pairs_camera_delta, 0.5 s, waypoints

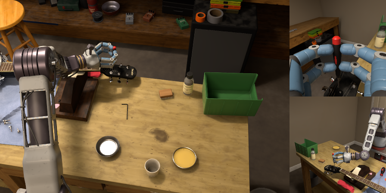R -132 -197 1436, 87 -29 40, 47 75 -47, 10, tips 18 -14 129, 18 12 130, -18 9 131, -18 -10 131. Base. Camera 1194, -2 -61 -79

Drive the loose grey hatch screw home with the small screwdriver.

position x=-2 y=-2 z=+0 rotation rx=+6.3 ry=-23.8 rz=-30.8 grip=-10 thumb thumb_x=+0 thumb_y=+17 thumb_z=-12 index index_x=+1 index_y=-27 index_z=-22 middle middle_x=+1 middle_y=-22 middle_z=-16 ring ring_x=+1 ring_y=+25 ring_z=-20 | base forward=+0 left=+0 turn_left=+0.0
